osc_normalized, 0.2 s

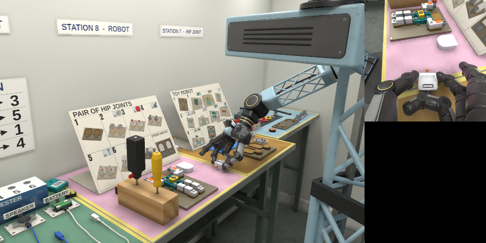R 554 -29 32, -10 65 -75, 99 15 0, 41, tips 0 -27 176, 30 90 178, 0 37 180, -30 -25 119. Camera -384 599 510, 87 -42 -27, -43 -90 1

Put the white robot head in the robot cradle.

[-0.012, 0.003, 0.109, 0.000, 0.000, 0.000, 0.66, 0.000, 0.000, 0.000, 0.000, 0.000, 0.000, 0.000, 0.000, 0.000, 0.000, 0.000, 0.000]
